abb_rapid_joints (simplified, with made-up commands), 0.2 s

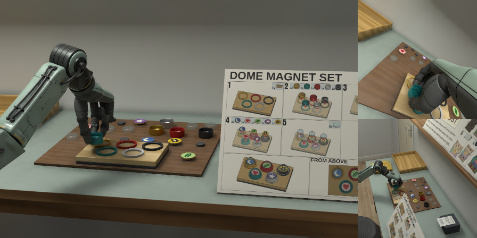R joints 24 -4 131 12 -91 -15, 483 -113 78, 0 1 -100, 100 -9 0, 35, tips 20 28 149, 31 80 150, 8 84 149, -13 50 69. Torso joints 632. Base. Camera -882 -771 622, 90 28 -32, 28 -96 -3
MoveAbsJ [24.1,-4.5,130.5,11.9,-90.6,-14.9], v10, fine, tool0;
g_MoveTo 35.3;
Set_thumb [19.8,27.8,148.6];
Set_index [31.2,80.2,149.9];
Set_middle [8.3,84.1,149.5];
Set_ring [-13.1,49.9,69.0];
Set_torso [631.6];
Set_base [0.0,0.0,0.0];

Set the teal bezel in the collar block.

MoveAbsJ [28.8,-3.8,129.2,14.2,-90.9,-18.9], v150, fine, tool0;
g_MoveTo 20.5;
Set_thumb [21.5,45.2,144.6];
Set_index [30.0,71.5,147.8];
Set_middle [8.2,76.0,147.2];
Set_ring [-14.1,51.9,67.0];
